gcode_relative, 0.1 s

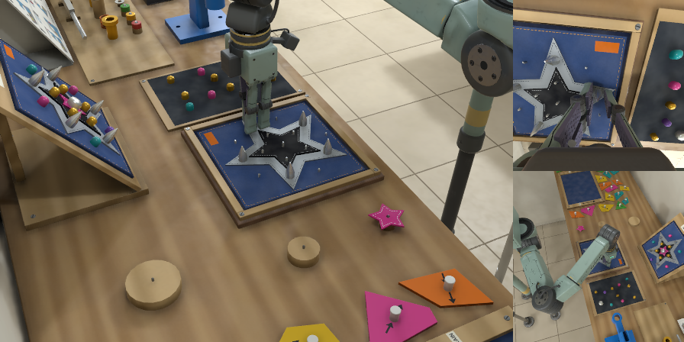R 599 -177 34, 0 0 -100, 6 -100 0, 19. Base. Camera 979 637 681, -32 -69 -65, -90 44 -2

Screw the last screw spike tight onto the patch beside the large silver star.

G91 G1 X0.1 Y0.5 Z-0.1 A0.0 B0.0 C2.3 S7.8
